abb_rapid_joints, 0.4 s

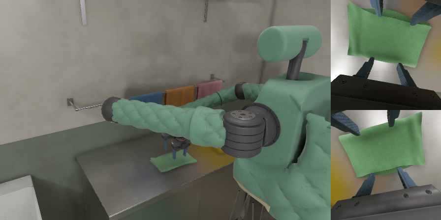R joints 76 30 -100 95 79 -74 -102, 770 -57 77, -6 1 -100, 20 98 0, 64. L joints 87 22 -118 109 71 -63 81, 657 -35 77, 7 -2 -100, -21 -98 0, 64. Torso joints 920. Base. Camera -270 881 948, 70 -59 -40, -64 -77 3
T_ROB_R: MoveAbsJ [76.2,30.5,-100.4,94.8,78.6,-74.3,-101.6], vmax, fine, tool0;
T_ROB_R: g_MoveTo 63.6;
T_ROB_L: MoveAbsJ [87.3,21.8,-118.1,108.6,71.3,-62.7,81.2], vmax, fine, tool0;
T_ROB_L: g_MoveTo 63.9;
Set_torso [920.3];
Set_base [0.0,0.0,0.0];

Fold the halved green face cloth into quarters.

T_ROB_R: MoveAbsJ [75.7,30.2,-100.5,94.3,78.2,-73.9,-101.7], vmax, fine, tool0;
T_ROB_L: MoveAbsJ [86.6,21.7,-118.3,108.1,70.8,-62.4,81.1], vmax, fine, tool0;
Set_base [0.0,0.1,0.0];
